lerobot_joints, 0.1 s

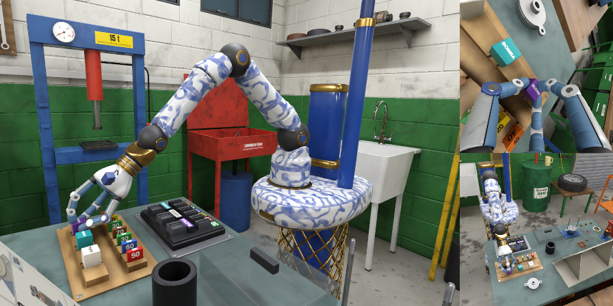R joints 16 41 6 98 -22 -5 76, 720 -116 46, 72 -7 -69, 25 -90 36, 20, tips 0 -22 146, 9 5 144, -18 11 145. Torso joints 524. Base. Camera 864 528 335, -67 -71 -21, -73 68 3
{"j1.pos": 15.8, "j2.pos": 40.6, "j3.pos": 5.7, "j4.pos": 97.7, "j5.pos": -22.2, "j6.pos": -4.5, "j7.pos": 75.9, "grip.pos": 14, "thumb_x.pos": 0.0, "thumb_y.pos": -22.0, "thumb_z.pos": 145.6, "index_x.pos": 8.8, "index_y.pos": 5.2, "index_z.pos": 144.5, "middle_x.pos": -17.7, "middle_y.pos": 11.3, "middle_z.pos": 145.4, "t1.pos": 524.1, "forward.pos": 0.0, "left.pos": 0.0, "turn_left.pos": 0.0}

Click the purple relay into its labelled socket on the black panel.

{"j1.pos": 15.9, "j2.pos": 40.6, "j3.pos": 5.8, "j4.pos": 97.6, "j5.pos": -22.3, "j6.pos": -4.2, "j7.pos": 75.9, "grip.pos": 3, "thumb_x.pos": 0.0, "thumb_y.pos": 1.8, "thumb_z.pos": 133.3, "index_x.pos": -17.0, "index_y.pos": -9.9, "index_z.pos": 123.5, "middle_x.pos": 10.1, "middle_y.pos": -6.1, "middle_z.pos": 126.1, "t1.pos": 523.9, "forward.pos": -0.1, "left.pos": 0.0, "turn_left.pos": 0.0}
